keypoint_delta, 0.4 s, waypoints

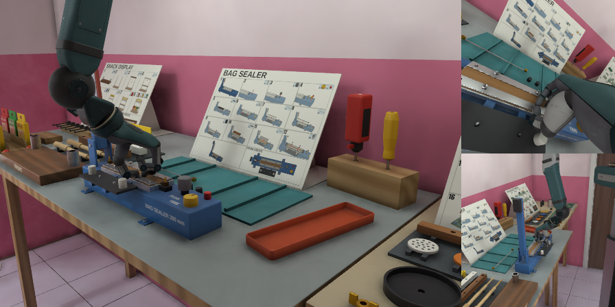R -188 269 788, -4 99 12, 88 -3 48, 0, tips 18 37 106, 19 56 108, 6 45 70. Base. Camera 1138, 0 26 96, 100 1 0

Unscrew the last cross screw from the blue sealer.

R500501500496501497503500502t498509497i502492496m500500501 B500500500
